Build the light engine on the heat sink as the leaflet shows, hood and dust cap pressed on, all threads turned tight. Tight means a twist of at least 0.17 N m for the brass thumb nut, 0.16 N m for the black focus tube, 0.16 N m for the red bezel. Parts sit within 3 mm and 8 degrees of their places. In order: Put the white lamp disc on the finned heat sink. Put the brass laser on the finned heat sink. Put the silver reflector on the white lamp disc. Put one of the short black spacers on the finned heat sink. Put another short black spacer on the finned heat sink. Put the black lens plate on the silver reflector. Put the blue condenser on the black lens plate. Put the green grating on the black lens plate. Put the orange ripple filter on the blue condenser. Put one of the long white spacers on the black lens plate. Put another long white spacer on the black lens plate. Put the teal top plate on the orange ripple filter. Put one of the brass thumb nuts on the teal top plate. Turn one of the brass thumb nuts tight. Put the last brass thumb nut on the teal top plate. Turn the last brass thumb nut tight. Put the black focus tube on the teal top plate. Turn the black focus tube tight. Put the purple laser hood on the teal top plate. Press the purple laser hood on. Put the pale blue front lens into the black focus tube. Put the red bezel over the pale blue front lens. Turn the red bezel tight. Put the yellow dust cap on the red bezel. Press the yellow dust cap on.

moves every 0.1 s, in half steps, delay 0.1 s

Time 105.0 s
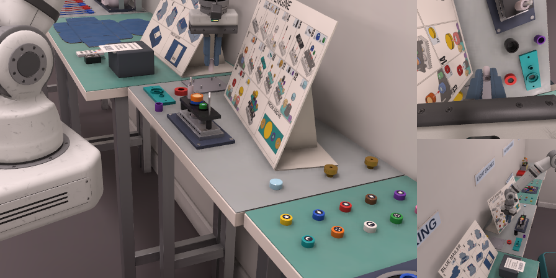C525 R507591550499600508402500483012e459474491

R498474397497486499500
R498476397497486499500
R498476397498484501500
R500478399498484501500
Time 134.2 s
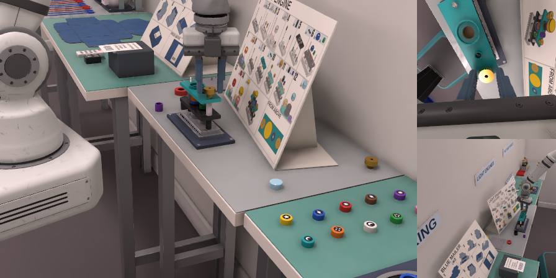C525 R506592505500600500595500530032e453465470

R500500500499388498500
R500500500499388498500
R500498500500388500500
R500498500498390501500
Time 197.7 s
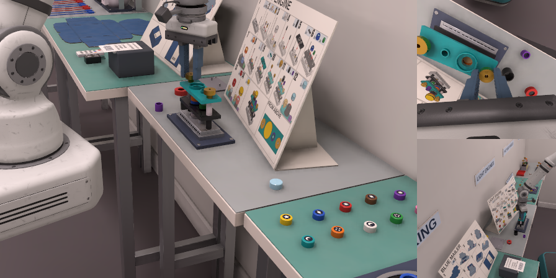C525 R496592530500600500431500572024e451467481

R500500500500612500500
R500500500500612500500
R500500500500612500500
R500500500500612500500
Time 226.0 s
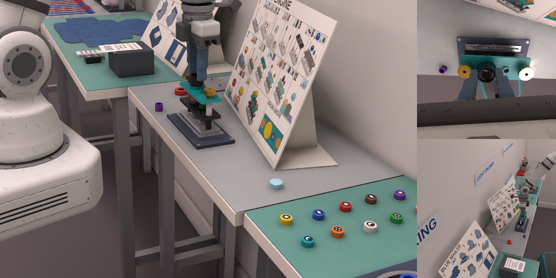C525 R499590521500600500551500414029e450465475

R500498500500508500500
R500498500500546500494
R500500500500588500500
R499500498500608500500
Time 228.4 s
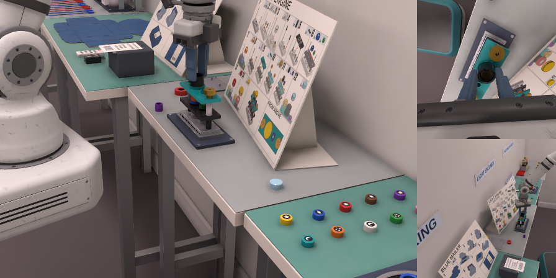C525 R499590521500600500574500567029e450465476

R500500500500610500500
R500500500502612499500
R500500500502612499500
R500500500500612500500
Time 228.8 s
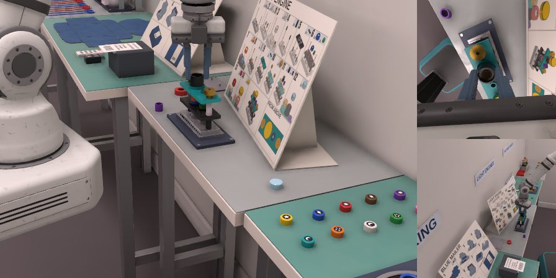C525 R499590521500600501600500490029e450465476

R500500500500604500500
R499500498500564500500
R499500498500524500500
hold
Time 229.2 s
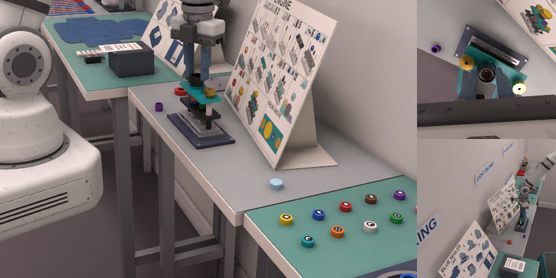C525 R499590521500600500583500444029e450465475

R500500500500500500500
R500500500500498500510
R500500500500500500508
hold
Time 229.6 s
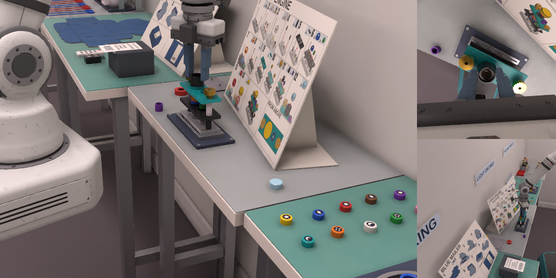C525 R499590521500600500583500444038e450465476

hold
R500500500500492500500
R500500500500454500500
R500498500500416500500
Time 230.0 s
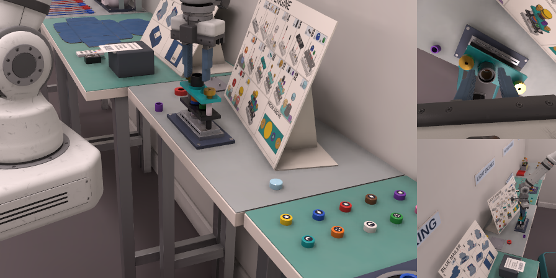C525 R499590521500600500590500456037e450465476

R500498500500398500500
R499500498500394500500
R499500498500392500500
R500500500500392500500
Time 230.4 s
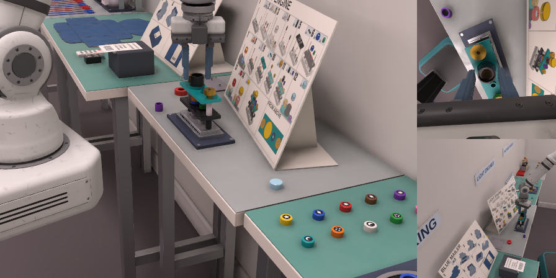C525 R499590521500600501595500532037e450465475

R500500500500394500500
R500500500500394500500
R500498500500392500500
R500498500500392500500
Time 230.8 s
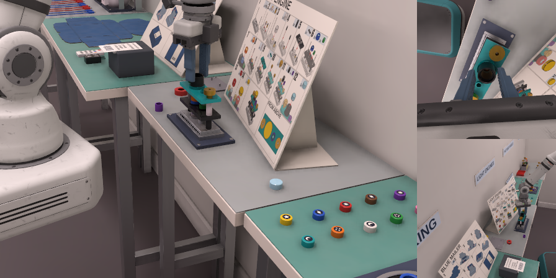C525 R499590521499600500543500591037e450465476

R500500500499394498500
R500500500499394498500
R500500500500394500500
R500500500500392500500
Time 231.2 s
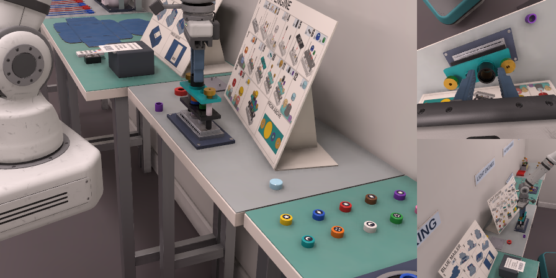C525 R499590521500600500465500594037e450465476

R500500500500392500500
R499498498500394500500
R500498500500394500500
R500500500499394498500
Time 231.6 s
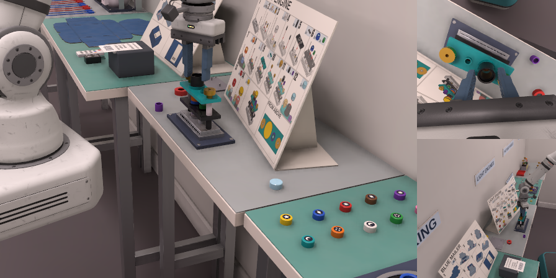C525 R499590521500600500408500540037e450465476

R500500500499394498500
R500500500500392500500
R502500499500392500500
R500500500500394500500
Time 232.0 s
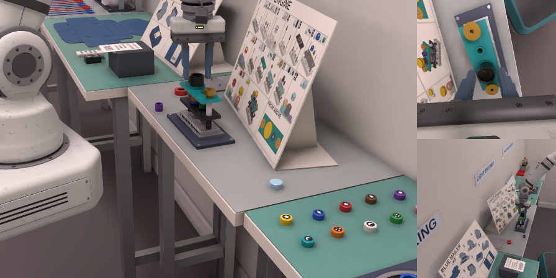C525 R499590521500600500408500461037e450465476

R500500500499394498500
R500498500499392498500
R500498500500392500500
R500500500500400500500
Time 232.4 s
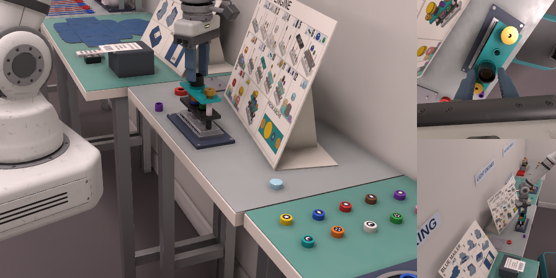C525 R499590521500600500464500407037e450465476

R500500500500438500500
hold
hold
R499500498500500500483
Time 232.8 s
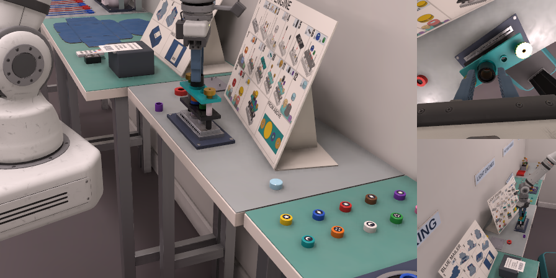C525 R499590521500600500491500400037e450465476

hold
hold
hold
R500500500500508500500
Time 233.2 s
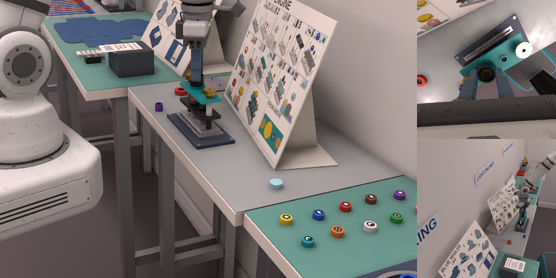C525 R499590521500600500491500400029e450465475

R500500500500542500500
R500500500500580500500
R500500500500598500500
R500500500500600500500
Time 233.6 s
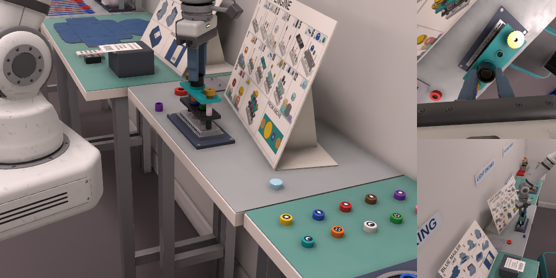C525 R499590521501600500444500417029e450465476

R500500500500602500500
R500500500500602500500
R500500500500602500500
R500500500500600500500
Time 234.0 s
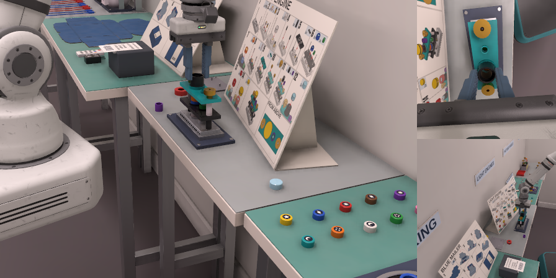C525 R499590521500600499402500478029e450465476

R500500500501600502500
R500500500501602502500
R500500500500602500500
R499500498500602500500
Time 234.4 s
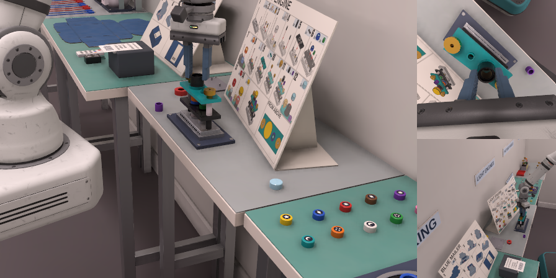C525 R499590521500600499414500551029e450466476

R499500498500602500500
R500500500500602500500
R500500500501600502500
R498500501501600502500
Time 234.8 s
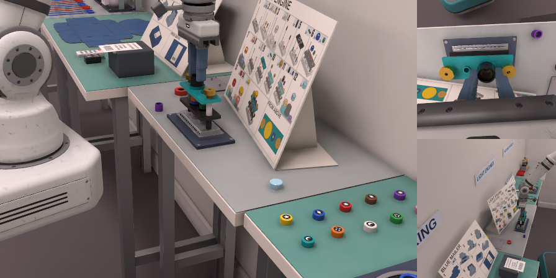C525 R499590521499600500473500596029e450466476

R498500501500602500500
R498500501502602499500
R500500500502602499500
R500500500500598500500
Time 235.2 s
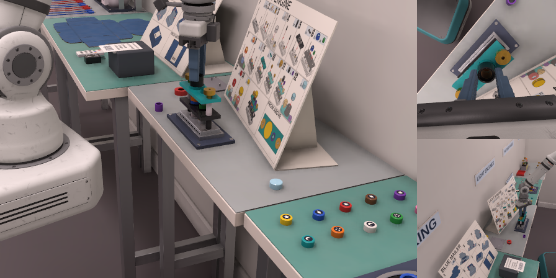C525 R499590521500600500547500588029e450465476

R500500500500576500500
R500500500502554499500
R500500500502544499500
R500500500502542499500
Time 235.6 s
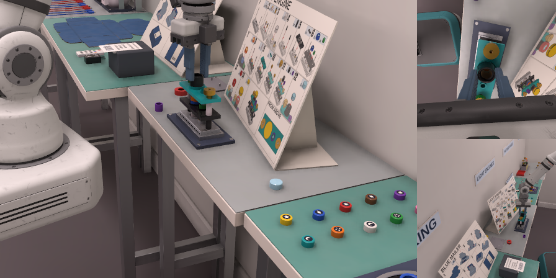C525 R499590521500600500582500557029e450465476

R500500500502540499500
R500500500500542500500
R500500500500542500500
R500500500500540500500
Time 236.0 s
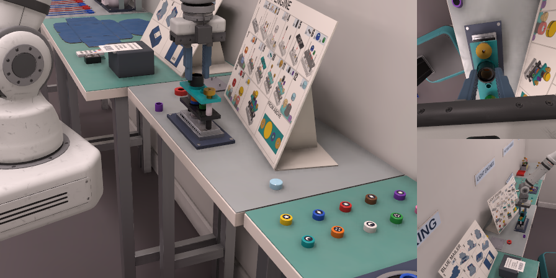C525 R499590521500600500596500530029e450465476

R500500500500526500500
hold
hold
R500500500500500500510
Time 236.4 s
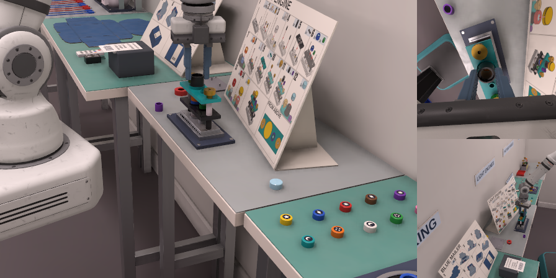C525 R499590521500600500598500519029e450465476

R500500500500500500509
hold
hold
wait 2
R496486505
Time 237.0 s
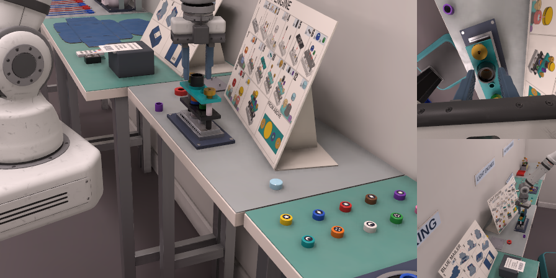C525 R499590521500600500598500519038e450465476

R489474512502498499500
R472476531502492499500
R460486548501488502493
R450504562501486502500
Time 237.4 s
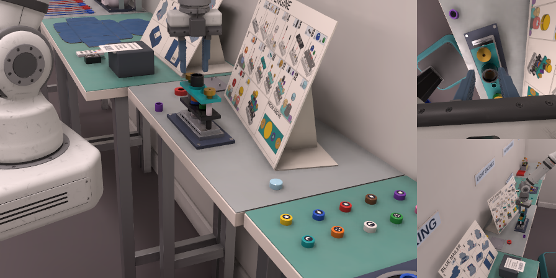C525 R495586526500600501597500523038e446464476

R446522563500486500500
R445544554500486500500
R449562546500486500500
R454576538500488500500
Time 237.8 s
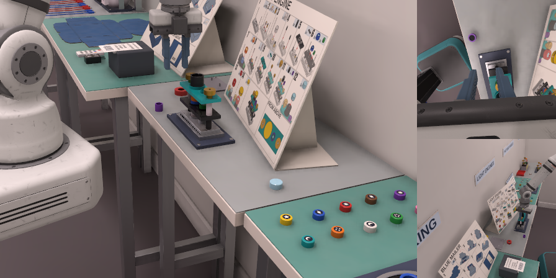C525 R484592539500600501594500533031e446468486

R459578532500490500500
R470568520500492500500
R482554512
R492532506501498502500
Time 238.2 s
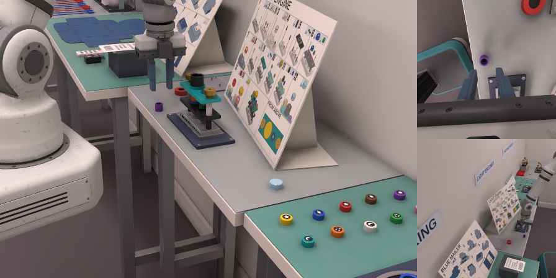C525 R476608545500600500592500540031e449474498

R497516502
hold
hold
hold
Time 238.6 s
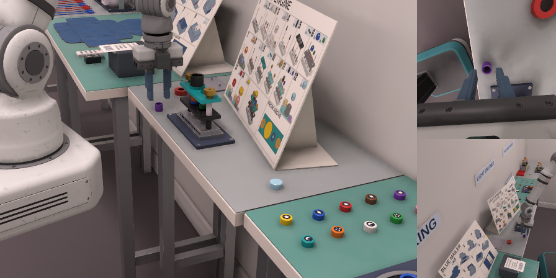C525 R475612545500600500592500540031e450475499

R501512502
R501526502
R501530502
R500524500
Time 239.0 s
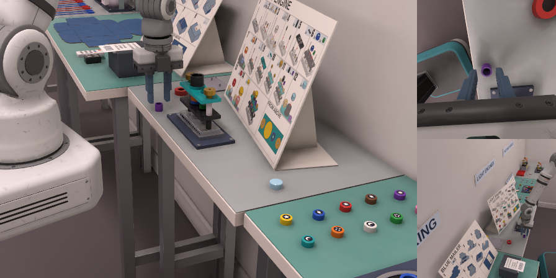C525 R476615546500600500592500540031e451478502

R500512500
hold
hold
R499500498500500500485
hold
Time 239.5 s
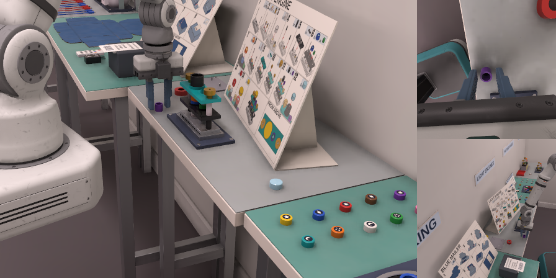C525 R476618546500600500592500540031e452479503

hold
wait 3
R500498500500500500495
hold
hold
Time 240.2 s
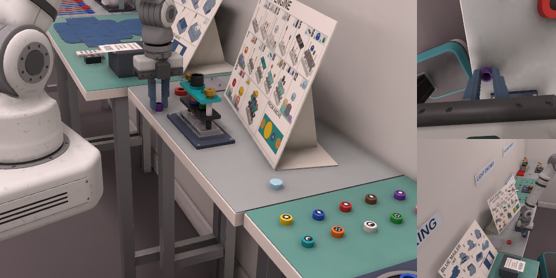C525 R475617546500600500592500540019e452478503

R500500500
hold
R500492500
R501480497
R503464491
R507452481
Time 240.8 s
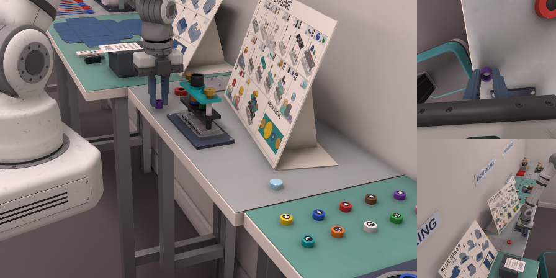C525 R476613545500600500592500540019e451476500

R512442471
R515432461
R519426453
R528424448
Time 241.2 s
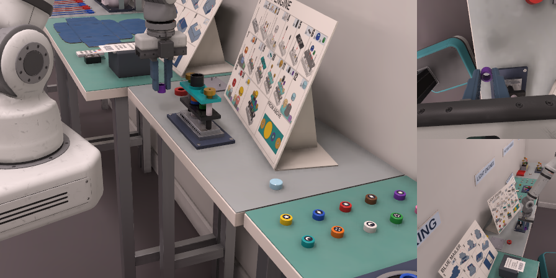C525 R479599537500600501592500540019e446468486

R532430444
R538438445
R545452448
R550464452
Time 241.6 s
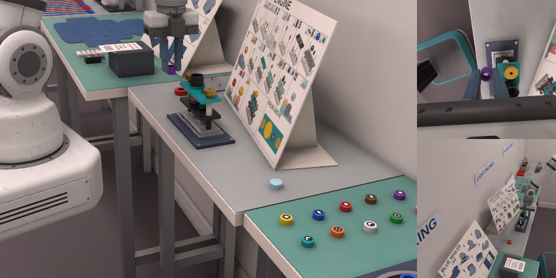C525 R487585525499600501592500540019e443463473

R552478455
R548492460
R544504468
R538516474
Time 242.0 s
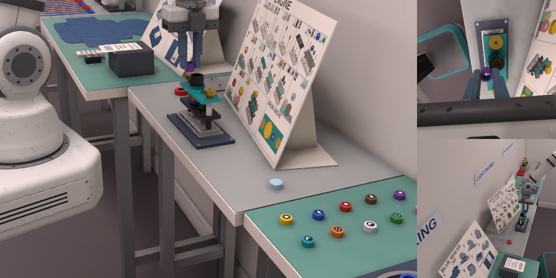C525 R497583516499600501592500540019e445463469

R532526479
R523532487
R513528494
R505518497
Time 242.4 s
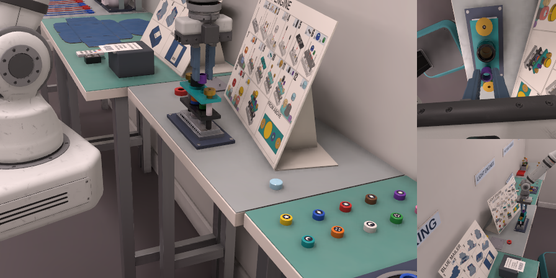C525 R503589513499600500592501540019e450464472

R501508497
hold
hold
hold
R500502500
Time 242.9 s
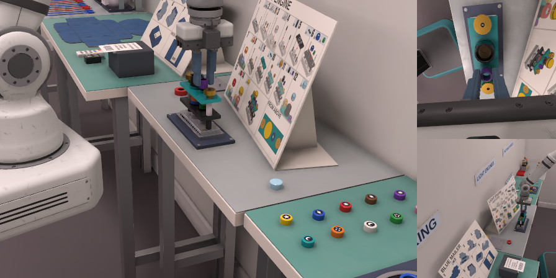C525 R503590513499600500592500540019e451465472

R500508500
R500510500
R500510500
R500510500
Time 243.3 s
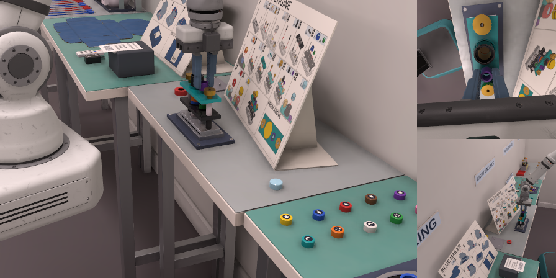C525 R503592513499600500592500540019e452465473

R500510500
R500506500
R500500500
hold
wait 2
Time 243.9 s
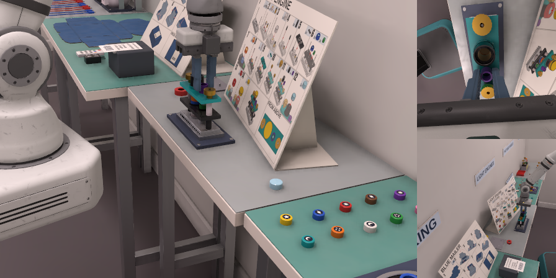C525 R503593513499600500592500540019e453466473

hold
hold
R500500500500500500510
R500500500500500500507
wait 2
R500498500
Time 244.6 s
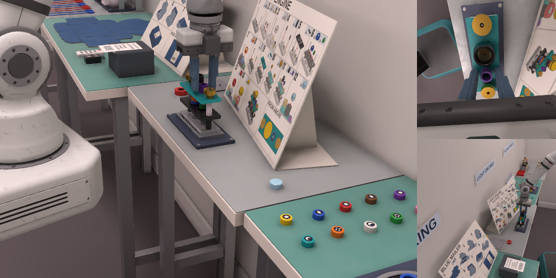C525 R503593513499600500592500540026e453466473

R500492500
R500484500
R500480500499500498500
R500482500
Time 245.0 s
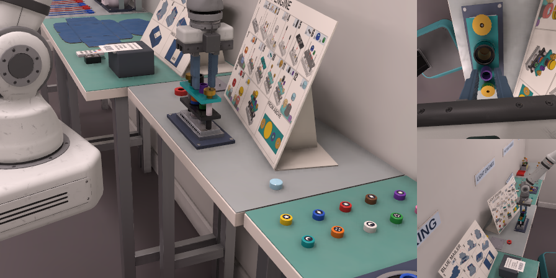C525 R503591513500600500592500540026e451465472

R498490501
hold
hold
R500500500500500500487
hold
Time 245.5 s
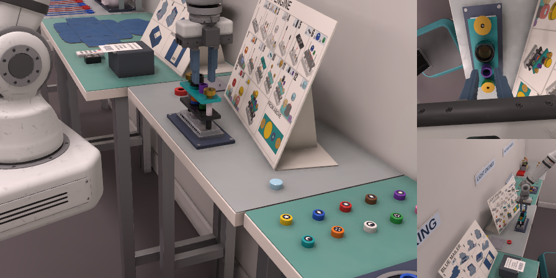C525 R503589513500600500592500540026e450464472

hold
hold
hold
hold
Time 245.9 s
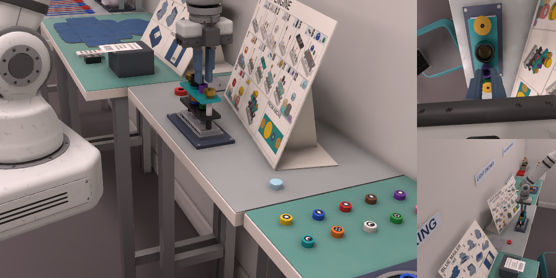C525 R503589513500600500592500540013e450464472

hold
R500502500
R500506500
R500508500
R500506500
hold
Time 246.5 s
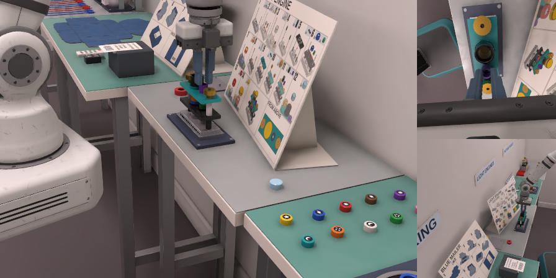C525 R503590513500600500592500540013e451465472

hold
R499508498
R499516498
R500522500
R500528500
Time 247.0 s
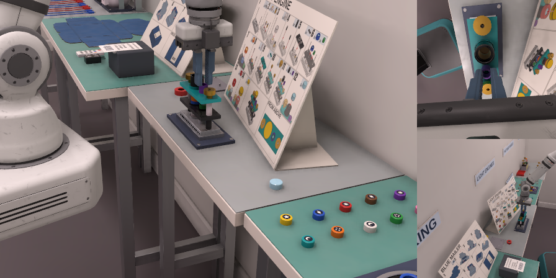C525 R503590513501600500592499540013e451465473

R501530497
R501532497
hold
hold
R499514498
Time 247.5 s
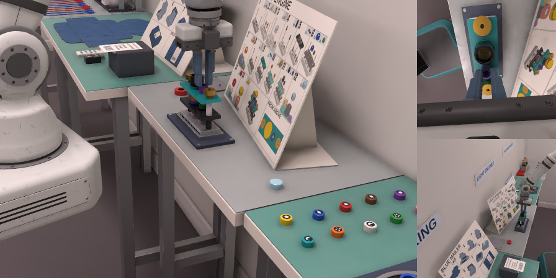C525 R503591513501600501592499540013e451465473

R501496497
R505480489
R513468477500500500522
R526476453
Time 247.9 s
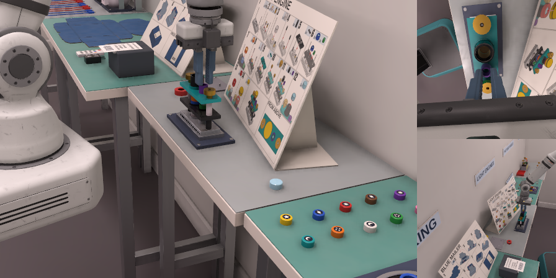C525 R504588511500600500592500540013e449464470

R540494434
R547510423
R548522417
R550530416
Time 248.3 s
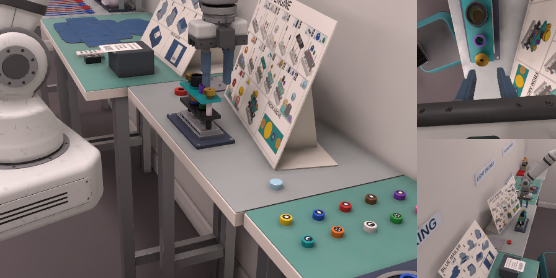C525 R512587497500600500592500540035e453464465

R551536418
R551538418
R549540419
R549540419
